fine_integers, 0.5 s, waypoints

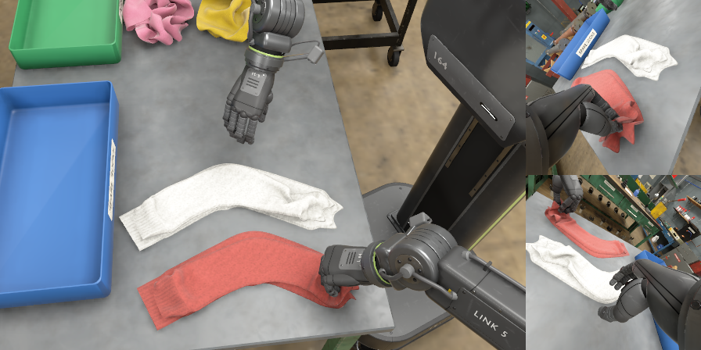R 409 -163 922, 0 0 -100, 79 61 0, 40, tips 13 13 104, 17 66 105, 4 66 106, -10 66 102, -23 68 92. L 396 125 855, -5 5 -100, -68 73 7, 0, tips 10 -30 106, 14 -41 105, 3 -42 105, -11 -38 103, -23 -40 92. Base. Camera 660 309 1626, -26 -46 -85, -89 46 3
40865,-16337,92154,13889,28143,-50,3997,1281,1314,10448,1740,6570,10518,365,6572,10559,-1023,6617,10195,-2348,6757,9183,39597,12534,85523,11384,-28995,-1061,0,1014,-2981,10553,1447,-4128,10496,348,-4184,10497,-1092,-3838,10252,-2286,-3954,9200,0,0,0

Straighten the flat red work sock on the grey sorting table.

40862,-16356,92140,13889,28144,-45,4010,1287,1248,10451,1740,6566,10520,362,6574,10563,-1020,6621,10192,-2340,6765,9180,41501,10405,87636,10753,-27350,-5762,0,1465,-5360,9664,1656,-2848,9993,425,-3639,10325,-1090,-3884,10249,-2278,-3952,9200,-5,-2,0
